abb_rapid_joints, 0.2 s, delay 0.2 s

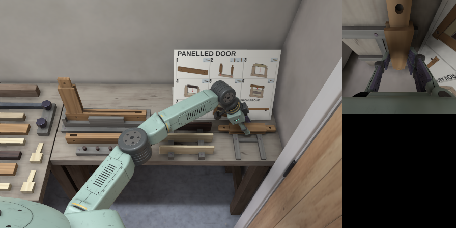R joints 33 87 78 38 86 68 -148, 636 -681 41, -9 -51 -85, 98 -18 0, 42. Torso joints 618. Base. Camera 2 -228 1078, 58 -13 -81, -18 -98 2
MoveAbsJ [33.4,87.0,77.7,38.5,85.9,67.9,-148.4], vmax, fine, tool0;
g_MoveTo 41.7;
Set_torso [618.0];
Set_base [0.0,0.0,0.0];

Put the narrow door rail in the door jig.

MoveAbsJ [33.5,87.0,77.6,38.3,85.8,68.0,-148.3], vmax, fine, tool0;
g_MoveTo 31.8;
Set_base [0.2,-0.3,0.0];
